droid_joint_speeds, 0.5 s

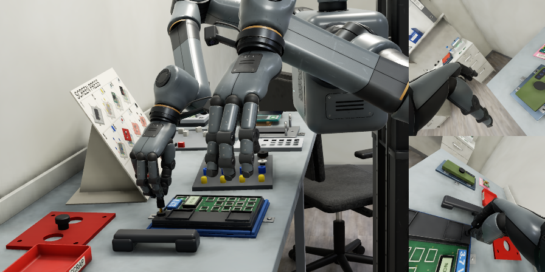R joints 109 26 -107 110 55 -31 75, 435 209 81, -2 2 -100, 53 85 0, 4, tips 17 36 123, 24 57 125, 6 56 125, -13 42 56. L joints -42 61 64 134 53 -105 61, 283 597 248, -1 2 -100, -39 -92 -1, 96, tips 17 13 122, 29 -106 123, 6 -107 125, -18 -107 121. Torso joints 639. Base. Camera 297 1381 460, 4 -97 -23, -100 -2 -6

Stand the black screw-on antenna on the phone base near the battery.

[-0.04, -0.02, -0.01, -0.02, -0.05, -0.01, 0.02, 1.00, 0.000, 0.000, 0.000, 0.000, 0.000, 0.000, 0.000, 0.000, 0.000, 0.000, 0.000, 0.000, 0.00, 0.00, 0.00, 0.00, 0.00, 0.00, 0.00, 0.00, 0.000, 0.000, 0.000, 0.000, 0.000, 0.000, 0.000, 0.000, 0.000, 0.000, 0.000, 0.000, 0.000, 0.000, 0.000, 0.000]
